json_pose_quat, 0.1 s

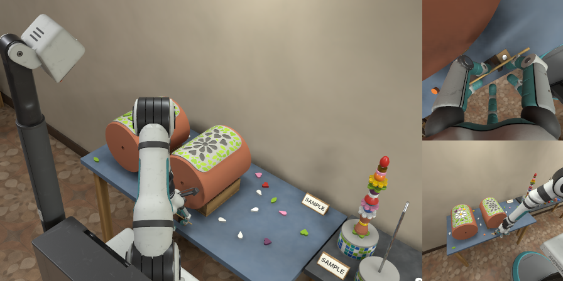R 459 321 19, 27 0 -96, -96 1 -27, 49, tips 0 -17 141, 37 1 144, 23 33 147, -24 33 146, -37 2 144. Base. Camera -402 -521 1298, 62 50 -61, 65 -76 4
{"arm": {"position": [0.459, 0.321, 0.019], "rotation": [0.098, -0.698, 0.703, -0.097], "gripper": 0.049, "thumb": [0.000, -0.017, 0.141], "index": [0.037, 0.001, 0.144], "middle": [0.023, 0.033, 0.147], "ring": [-0.024, 0.033, 0.146], "little": [-0.037, 0.002, 0.144]}, "base": [0.000, 0.000, 0.000]}

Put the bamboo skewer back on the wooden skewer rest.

{"arm": {"position": [0.459, 0.321, 0.018], "rotation": [0.099, -0.698, 0.703, -0.097], "gripper": 0.034, "thumb": [0.000, 0.009, 0.118], "index": [0.040, -0.013, 0.147], "ring": [-0.024, 0.033, 0.147], "little": [-0.039, -0.013, 0.147]}}
